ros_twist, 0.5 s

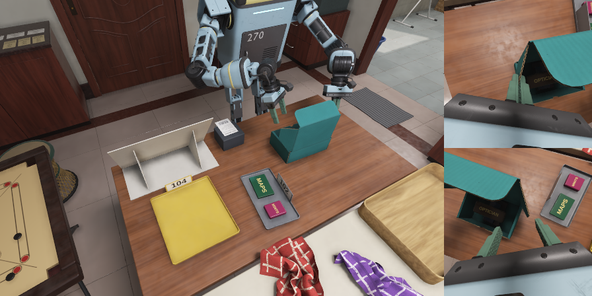R 551 -175 237, 38 20 -90, 54 -84 4, 70. L 590 97 194, 39 -19 -90, -42 -91 1, 2. Base. Camera 1210 -723 916, -63 26 -73, 40 92 -2

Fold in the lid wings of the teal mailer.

right_twist: {linear: {x: 0.025, y: -0.008, z: 0.012}, angular: {x: 0.10, y: -0.03, z: -0.14}}
right_gripper: {position: 0.070}
left_twist: {linear: {x: 0.000, y: 0.000, z: 0.000}, angular: {x: 0.00, y: 0.00, z: 0.00}}
left_gripper: {position: 0.000}
cmd_vel: {linear: {x: 0.000, y: 0.000}, angular: {z: 0.000}}
